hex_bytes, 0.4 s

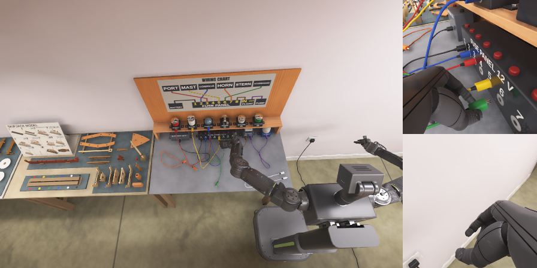R 1053 1441 725, -33 81 48, 91 14 39, 12, tips 13 22 105, 13 57 106, 5 36 62, -9 33 56, -18 33 50. L 83 1502 786, 6 84 54, 100 -9 2, 3, tips 13 -29 104, 13 -51 105, 6 -38 52, -9 -37 47, -18 -35 43. Base. Camera 1538, -6 87 50, 100 6 0

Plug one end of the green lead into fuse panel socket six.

800800800800800800DA6800800800800800800800800800800800800800800800837817831800800800FF67FB80D80C7FD7F080E800800800800800800800800800800800800
